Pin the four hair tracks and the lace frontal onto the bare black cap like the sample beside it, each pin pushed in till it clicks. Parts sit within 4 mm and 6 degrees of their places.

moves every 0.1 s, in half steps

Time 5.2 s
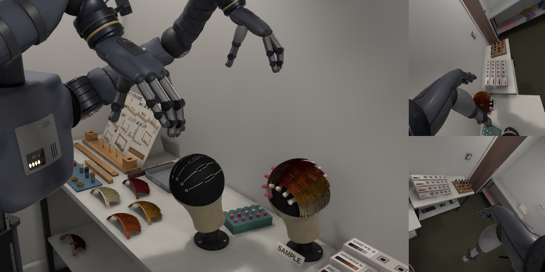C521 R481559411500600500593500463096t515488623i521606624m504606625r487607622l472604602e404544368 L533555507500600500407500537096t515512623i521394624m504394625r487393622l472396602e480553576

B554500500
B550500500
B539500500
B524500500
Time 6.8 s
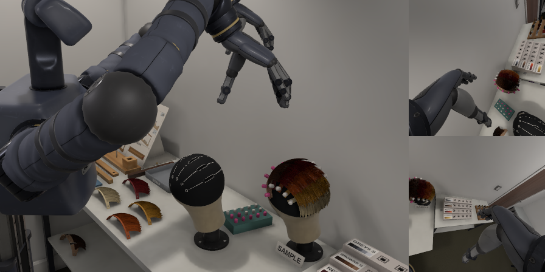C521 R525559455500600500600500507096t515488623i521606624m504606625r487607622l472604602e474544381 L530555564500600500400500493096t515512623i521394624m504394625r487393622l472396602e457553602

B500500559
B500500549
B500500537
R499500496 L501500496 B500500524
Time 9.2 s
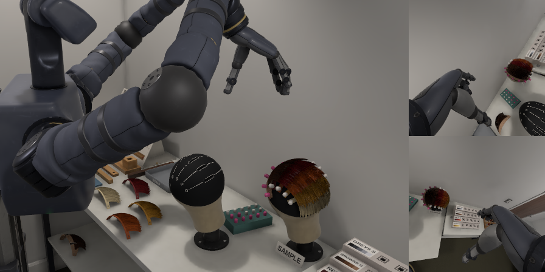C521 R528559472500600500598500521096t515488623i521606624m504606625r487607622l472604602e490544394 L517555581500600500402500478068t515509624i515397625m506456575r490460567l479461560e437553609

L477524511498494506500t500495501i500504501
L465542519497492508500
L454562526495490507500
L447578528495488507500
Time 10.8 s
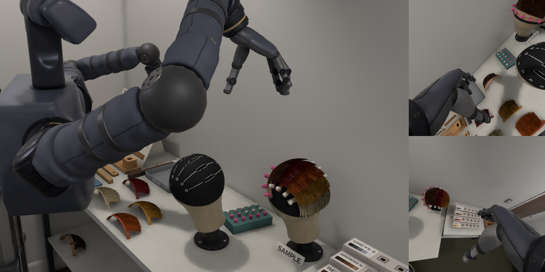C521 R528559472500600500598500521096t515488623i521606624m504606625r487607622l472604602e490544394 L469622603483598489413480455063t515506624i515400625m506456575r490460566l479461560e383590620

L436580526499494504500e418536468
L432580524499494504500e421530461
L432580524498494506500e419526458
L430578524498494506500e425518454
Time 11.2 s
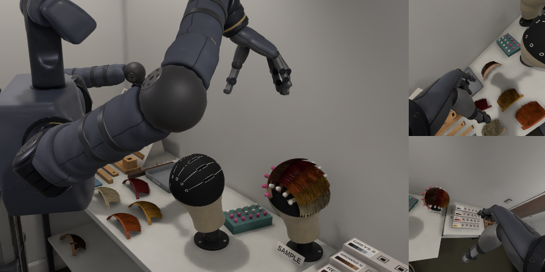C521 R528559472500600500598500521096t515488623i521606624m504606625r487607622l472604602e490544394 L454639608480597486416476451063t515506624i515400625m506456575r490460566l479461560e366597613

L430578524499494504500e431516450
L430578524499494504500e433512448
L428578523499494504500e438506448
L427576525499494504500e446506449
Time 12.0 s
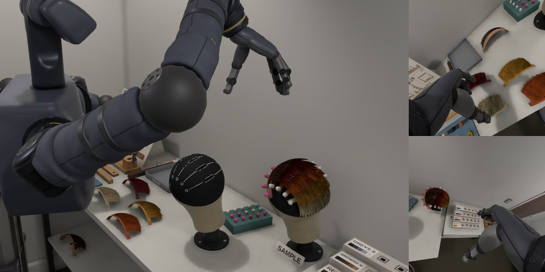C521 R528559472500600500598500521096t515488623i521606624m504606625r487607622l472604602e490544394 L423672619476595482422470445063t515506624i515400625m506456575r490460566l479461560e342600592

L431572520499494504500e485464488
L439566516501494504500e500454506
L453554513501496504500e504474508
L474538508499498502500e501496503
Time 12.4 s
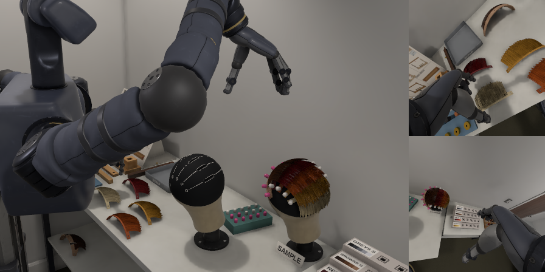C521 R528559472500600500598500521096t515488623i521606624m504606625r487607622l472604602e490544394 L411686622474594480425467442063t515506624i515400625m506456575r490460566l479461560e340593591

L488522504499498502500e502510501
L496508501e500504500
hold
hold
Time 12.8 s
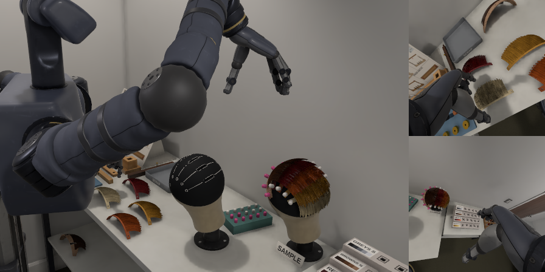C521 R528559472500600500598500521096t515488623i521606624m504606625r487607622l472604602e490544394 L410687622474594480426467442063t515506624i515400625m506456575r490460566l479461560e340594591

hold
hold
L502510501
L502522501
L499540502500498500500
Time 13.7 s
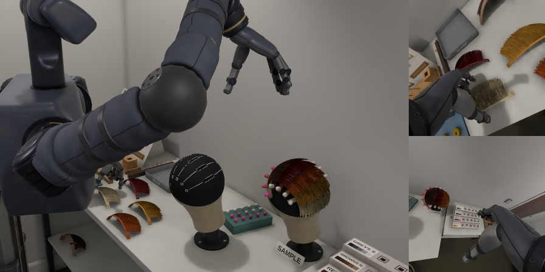C521 R528559472500600500598500521096t515488623i521606624m504606625r487607622l472604602e490544394 L410702622474594479426467441063t515506624i515400625m506456575r490460566l479461560e344601595

L500524500
L500510500
hold
L500500500
Lt500496500i500505500
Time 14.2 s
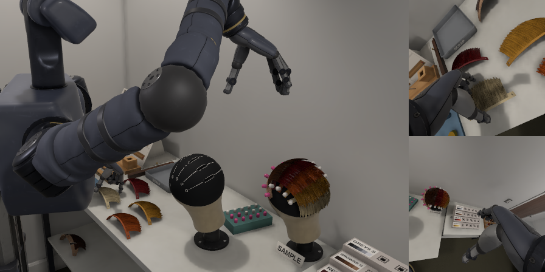C521 R528559472500600500598500521096t515488623i521606624m504606625r487607622l472604602e490544394 L410705622474594480426467441063t515506624i515400625m506456575r490460566l479461560e345603595

Lt500488500i500513500
Lt500488500i500512500
Lt500499500i499500500
Lt500496501i500504501m500500498r500499499l500500499
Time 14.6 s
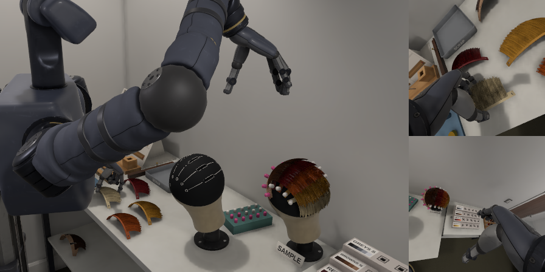C521 R528559472500600500598500521096t515488623i521606624m504606625r487607622l472604602e490544394 L410705622474594480426467441054t515500624i515406625m506456575r490460566l479461560e345603595

Lt500492502i500510502m500500497r500500497l500500497
L500498500t500489501i501512501m500500497l501500497
L500488500t500488501i501512501m500500497r500500497
L500474500m500500497r500500497l501499497
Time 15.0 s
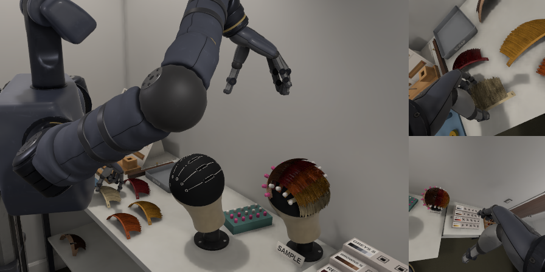C521 R528559472500600500598500521096t515488623i521606624m504606625r487607622l472604602e490544394 L411703623474594480426467441053t515500625i515408626m506456571r490460563l479461556e345602595

L501456498499502502500m500500497r500500497
L505438498501504503500m500500497r500500497l500500498e489468494
L513420494502508505500m500500497r500500497l500500498e491466495
L523406489503514510500e492466497
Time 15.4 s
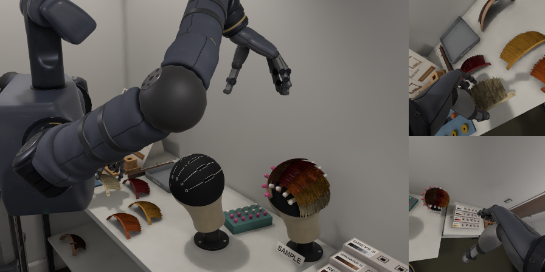C521 R528559472500600500598500521096t515488623i521606624m504606625r487607622l472604602e490544394 L412689622470594482425465444053t515500625i516408626m506456567r490460559l479460553e343596594

L534400482502516511500m500500497r500499498l500499498
L542400479504516512500
L547404475504516512500e519476524
L553406470504516512500m500499498r499499499l500499499e525488530
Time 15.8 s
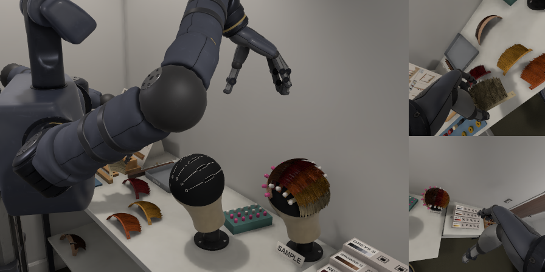C521 R528559472500600500598500521096t515488623i521606624m504606625r487607622l472604602e490544394 L420670618462592489422461451053t515500625i516408626m506456564r490459558l479460552e345589597

L558410468504518512500e538494541
L562414465504518512500e552498551
L565418462504518512500r500499499l500499500e564500557
L566422458504518512500e582502561
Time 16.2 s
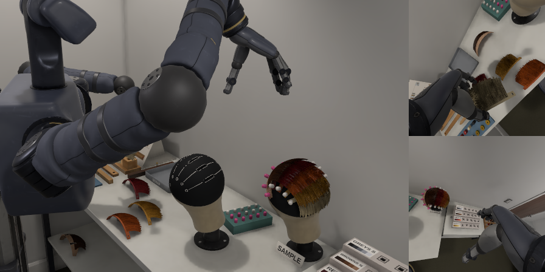C521 R528559472500600500598500521096t515488623i521606624m504606625r487607622l472604602e490544394 L434648610452588499419456461053t515500625i516408626m506455563r490458556l478458551e355588606

L570426453503518514500
L571430451503518514500
L574434448503520514500
L575438444503520514500
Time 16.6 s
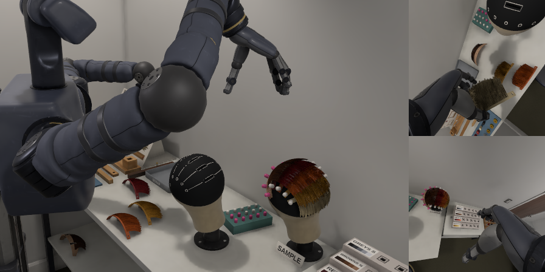C521 R528559472500600500598500521096t515488623i521606624m504606625r487607622l472604602e490544394 L449633599444582509419449471053t515500625i516408626m506455563r490458556l478458551e379588619

L577442440505520515500
L577448439506520513500
L579454435506520513500
L580460431505520515500e652468486
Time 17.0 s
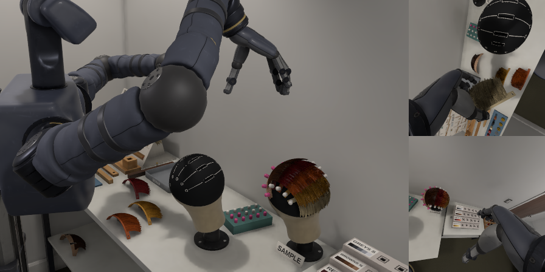C521 R528559472500600500598500521096t515488623i521606624m504606625r487607622l472604602e490544394 L465622586439576522421442481053t515500625i516408626m506455563r490458556l478458551e412585623

L581466427505522515500e642446470
L580470425505522515500e631432456
L577478421505522515500e618424443
L578486420505522515500e611422427
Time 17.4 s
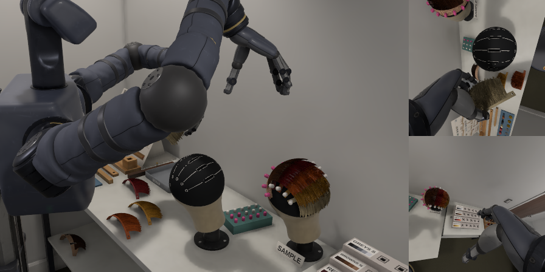C521 R528559472500600500598500521096t515488623i521606624m504606625r487607622l472604602e490544394 L482616570435567535426433491053t515500625i516408626m506455563r490458556l478458551e441571614

L577494417506522513500e603424414
L575502416506524513500e595430402
L573512416505524515500e589446394
L569522414505524515500e583464387
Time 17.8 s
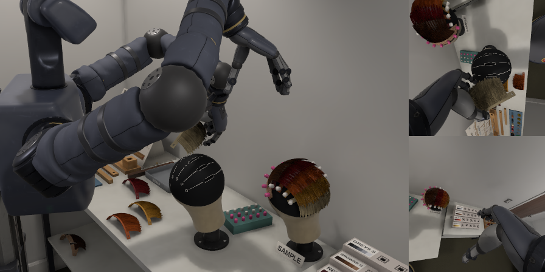C521 R528559472500600500598500521096t515488623i521606624m504606625r487607622l472604602e490544394 L498617552435557550434425499053t515500625i516408626m506455563r490458556l478458551e462557593

L565532415505524515500e580494389
L562540416505524515500e575520393
L554554420505524515500t502488501i500510501r500499499
L547566423507526515500
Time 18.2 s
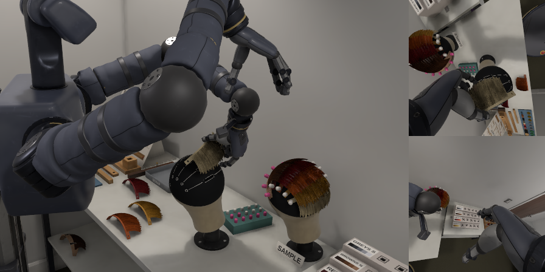C521 R528559472500600500598500521096t515488623i521606624m504606625r487607622l472604602e490544394 L511627535439547564443418506053t516500625i515408626m506455563r490457556l478458551e478559569

L536580434507526515500
L525590447507526515500
L507588475505524515500t499489500i500512500
L491580501503520514500
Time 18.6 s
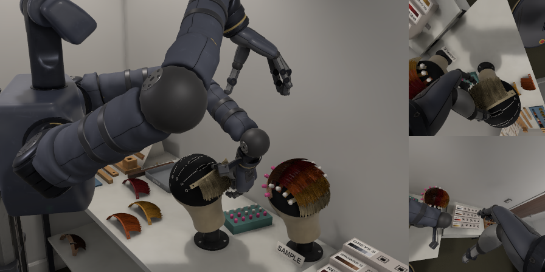C521 R528559472500600500598500521096t515488623i521606624m504606625r487607622l472604602e490544394 L516644526447536576455411511053t516500625i515408626m506455563r490457556l478458551e487574552

L484554515503514510500
L485530518501508504500
L492512512500504500500
hold
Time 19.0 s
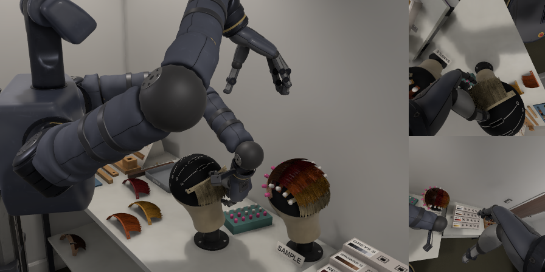C521 R528559472500600500598500521096t515488623i521606624m504606625r487607622l472604602e490544394 L513650529450534579459410513053t515500624i515408625m506455563r490457556l478458551e487579553

hold
hold
hold
hold
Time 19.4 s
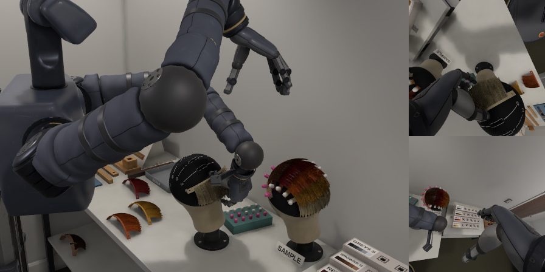C521 R528559472500600500598500521096t515488623i521606624m504606625r487607622l472604602e490544394 L513650529450534580459410513053t515500624i515408625m506455563r490457556l478458551e487579553

L498502506
L494504511501502503500
L493508514
L492508516
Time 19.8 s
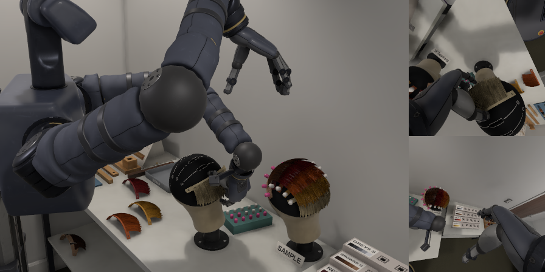C521 R528559472500600500598500521096t515488623i521606624m504606625r487607622l472604602e490544394 L512651532450533580460409512053t515500624i515408625m506455563r490457556l478458551e487579555

L493506512
L495504507
L499504504
L501504503
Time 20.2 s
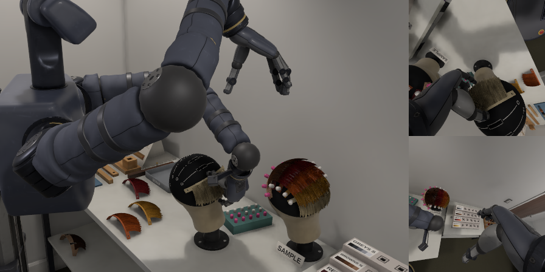C521 R528559472500600500598500521096t515488623i521606624m504606625r487607622l472604602e490544394 L512652533450533580460409513053t515500624i515408625m506455563r490457556l478458551e487579557

L503504503
hold
L499502504
L497500503
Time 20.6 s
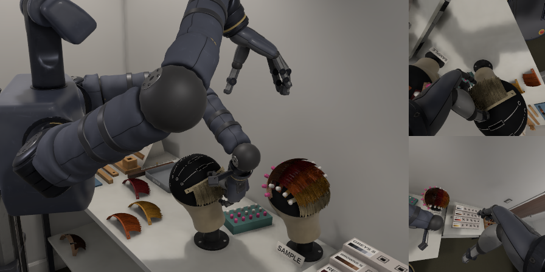C521 R528559472500600500598500521096t515488623i521606624m504606625r487607622l472604602e490544394 L512653534450533580460409513053t515500624i515408625m506455563r490457556l478458551e486580557

L495500502
L497500503
hold
hold
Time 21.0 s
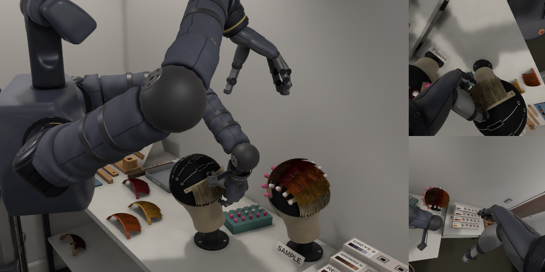C521 R528559472500600500598500521096t515488623i521606624m504606625r487607622l472604602e490544394 L511653534450533580460409512053t515500624i515408625m506455563r490457556l478458551e486580557

hold
Lt499494501i500505501
Lt500501500i500501500
Lt500502500i500499500
Lt500503500i500498500
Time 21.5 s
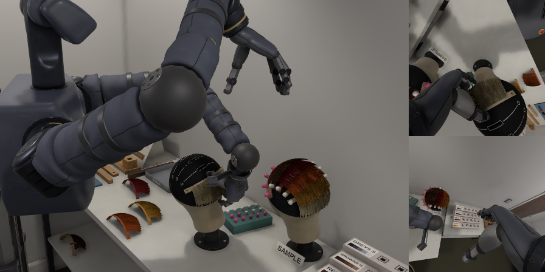C521 R528559472500600500598500521096t515488623i521606624m504606625r487607622l472604602e490544394 L511653534450533580460409512055t515501624i515407625m506455563r490457556l478458551e486580557

Lt500503500i500497500
Lt500504500i500494500m500501503r500501502l500501501
Lm500501507r500502506l501502505
Lm500502507r500502506l500501503
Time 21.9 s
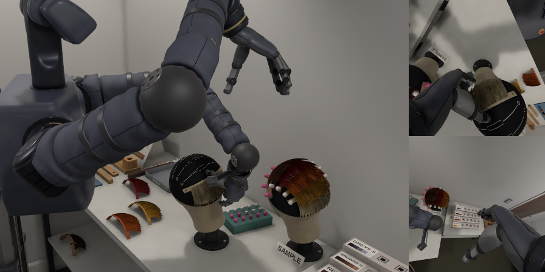C521 R528559472500600500598500521096t515488623i521606624m504606625r487607622l472604602e490544394 L511653534450533580460409512063t515506624i515400625m506456566r490458558l478459553e486580557

Lm500500506r500503504l501501505
Lm500500505r500501504l501501504
Lr500499503
Lr500499503l500500502
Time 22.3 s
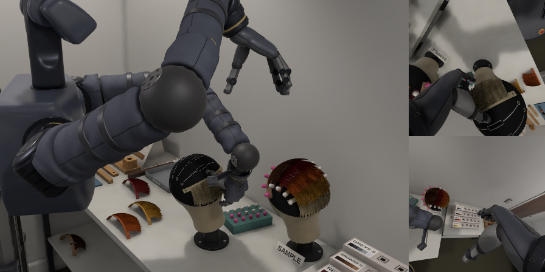C521 R528559472500600500598500521096t515488623i521606624m504606625r487607622l472604602e490544394 L511653534450533580460409512063t515506624i515400625m506457573r490460564l479461558e486580557

L501498496l500500501
L507494488
L511496483
L516504480
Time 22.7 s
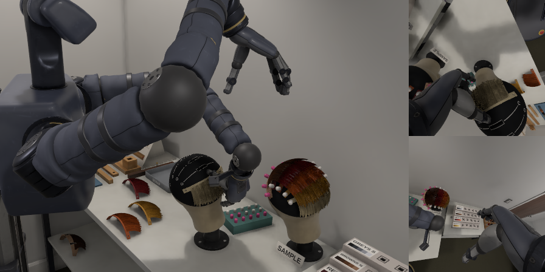C521 R528559472500600500598500521096t515488623i521606624m504606625r487607622l472604602e490544394 L513652532450533580460409513063t515506624i515400625m506457574r490460566l479461559e487580555

L514510486
L508516496
L499518508
L492514516
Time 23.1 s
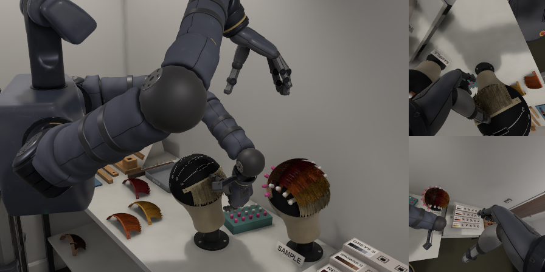C521 R528559472500600500598500521096t515488623i521606624m504606625r487607622l472604602e490544394 L514655531450533580460409512063t515506624i515400625m506457574r490460566l479461559e487583553

L491510518
L493508514
L495506509
hold
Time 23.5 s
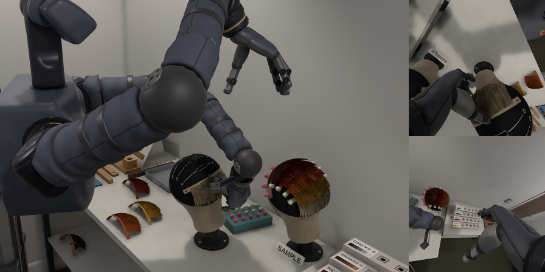C521 R528559472500600500598500521096t515488623i521606624m504606625r487607622l472604602e490544394 L513657533450533580460409512065t515508624i515400625m506457574r490460566l479461559e487583555

hold
Lt501497501
hold
L500498500t501496501
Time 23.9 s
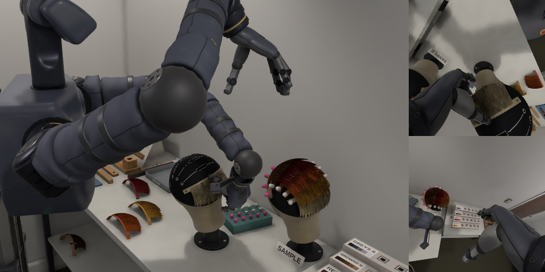C521 R528559472500600500598500521096t515488623i521606624m504606625r487607622l472604602e490544394 L513657533450532580460409512065t515508624i515400625m506457574r490460566l479461559e487583555

L505492493
L513480488497496497500t501496501
L524466487494488492500t500499500e501480490
L530454504493480485500t500501500e497468509
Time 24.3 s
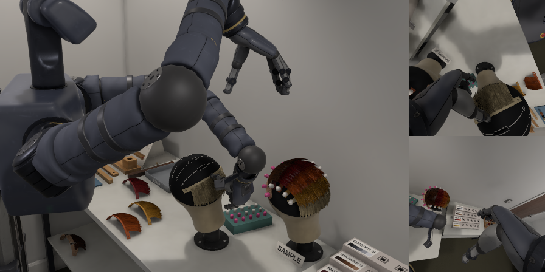C521 R528559472500600500598500521096t515488623i521606624m504606625r487607622l472604602e490544394 L516653531447535578458410512061t515505625i515400625m506457574r490460566l479461559e487581553

L532444535492474480500e488458538
L526442563492470480500
L518446581492470480500
L507456587490470480500
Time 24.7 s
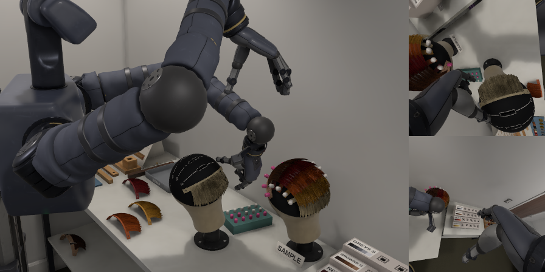C521 R528559472500600500598500521096t515488623i521606624m504606625r487607622l472604602e490544394 L521642542439548563443418506063t515506625i515400625m506457574r490460566l479461559e483573565

L495464590490468480500
L483474589492468480500
L473484588493470478500e440478591
L463496585493470478500e429482591
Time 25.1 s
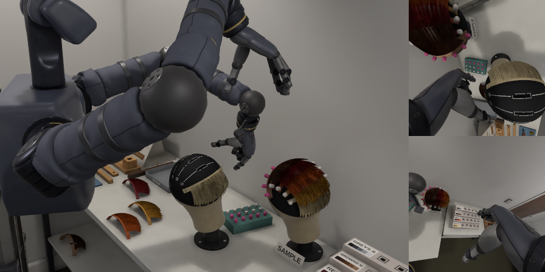C521 R528559472500600500598500521096t515488623i521606624m504606625r487607622l472604602e490544394 L519637560435561545430428497063t515506625i515400625m506457574r490460566l479461559e472568586

L451506582492470480500e423492589
L443518577490470480500e415504589
L434528572490468480500e406512585
L424534568492468480500
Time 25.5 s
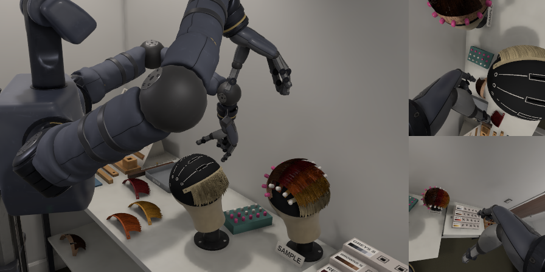C521 R528559472500600500598500521096t515488623i521606624m504606625r487607622l472604602e490544394 L507641577438574525422439484063t515506625i515400625m506457574r490460566l479461559e454568605

L418542562492470480500
L415550552492472480500
L414556545493474483500
L414560539493474485500
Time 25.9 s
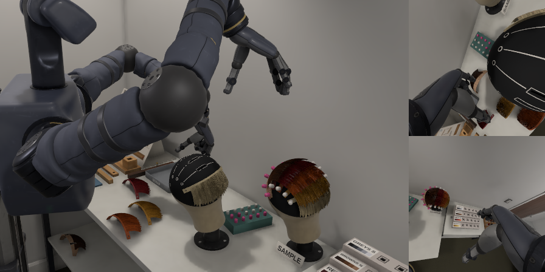C521 R528559472500600500598500521096t515488623i521606624m504606625r487607622l472604602e490544394 L489651588446584508419450470063t515506625i515400625m506457574r490460566l479461559e430576619

L414564533493474485500
L413566528493476483500
L415568525493476485500
L417572519495476485500
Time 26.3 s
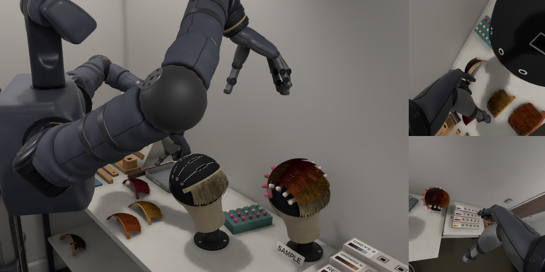C521 R528559472500600500598500521096t515488623i521606624m504606625r487607622l472604602e490544394 L471666594456590493420458458063t515506625i515400625m506457574r490460566l479461559e405586624

L418576515495476485500
L426574512495478485500
L440570508495480485500e438508488
L458558504496482488500e466498494
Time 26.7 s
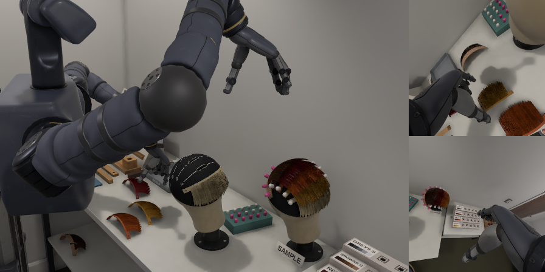C521 R527559472500600500598500521096t515488623i521606624m504606625r487607622l472604602e490544394 L456682596468593483424464446063t515506625i515400625m506457574r490460566l479461559e387591621

L476540502496488492500e487496500
L491522501498492495500e497498501
Le500500500
hold
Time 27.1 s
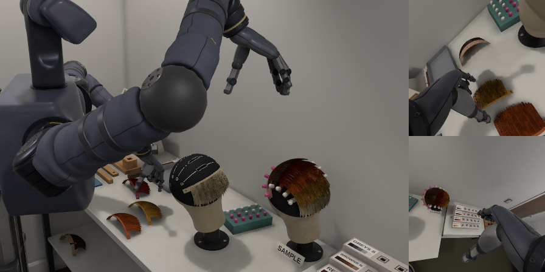C521 R528559472500600500598500521096t515488623i521606624m504606625r487607622l472604602e490544394 L453688596474594479426466442063t515506625i515400625m506457574r490460566l479461559e385590621

hold
hold
hold
hold
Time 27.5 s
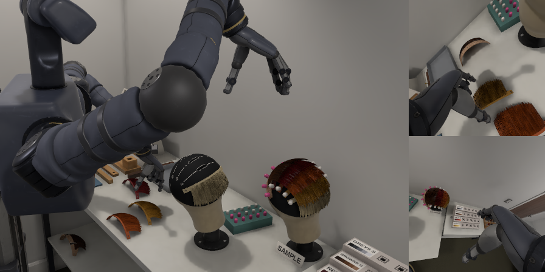C521 R528559472500600500598500521096t515488623i521606624m504606625r487607622l472604602e490544394 L453688596474594479426466442063t515506625i515400625m506457574r490460566l479461559e385590621

hold
hold
hold
hold
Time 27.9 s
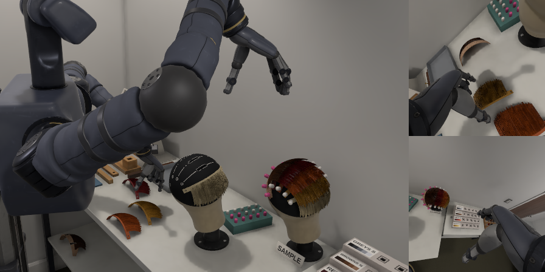C521 R528559472500600500598500521096t515488623i521606624m504606625r487607622l472604602e490544394 L453688596474594479426466442063t515506625i515400625m506457574r490460566l479461559e385590621

hold
hold
hold
hold
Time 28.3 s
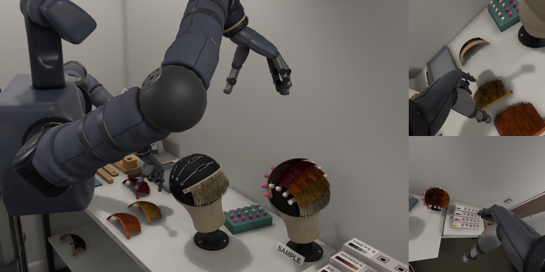C521 R528559472500600500598500521096t515488623i521606624m504606625r487607622l472604602e490544394 L453688596474594479426466442063t515506625i515400625m506457574r490460566l479461559e385590621

hold
hold
hold
hold
